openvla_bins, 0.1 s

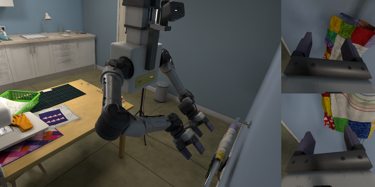R 249 275 796, 60 78 -17, 52 -54 -66, 73. L 370 216 983, 60 78 -17, 52 -54 -66, 73. Base. Camera 946, 9 -89 -46

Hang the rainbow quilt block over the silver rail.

115 125 131 131 127 131 236 123 121 135 132 127 131 237 128 128 128
